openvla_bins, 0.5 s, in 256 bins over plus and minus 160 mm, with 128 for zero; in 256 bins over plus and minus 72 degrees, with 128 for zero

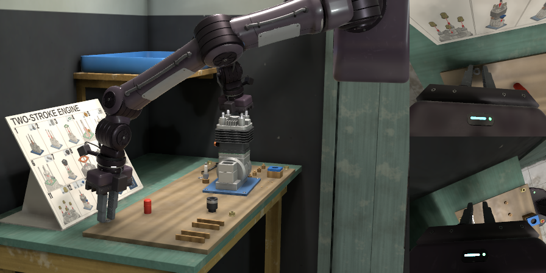R 122 -27 2110, 18 90 39, 78 11 -61, 22. L -240 192 1492, -12 96 26, 60 -14 79, 21. Base. Camera 475, 0 -98 -17

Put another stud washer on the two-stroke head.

128 128 128 128 128 128 51 128 128 129 128 128 128 31 128 128 128
